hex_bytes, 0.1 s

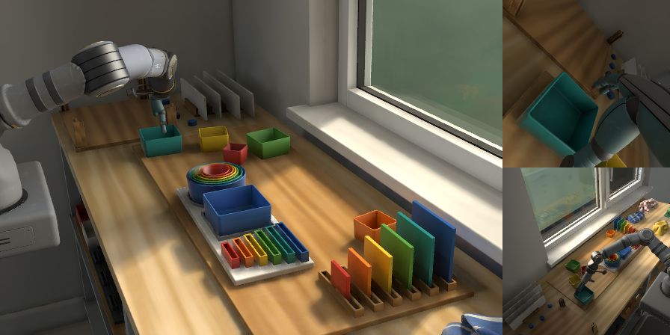R -254 561 1607, 5 100 3, -24 -2 97, 81, tips 13 -26 94, 18 105 94, 3 106 95. Base. Camera 651, -2 39 92, 100 4 0

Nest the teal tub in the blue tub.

80983E81B7F77FF7EA000800800800800800800800800800800800800
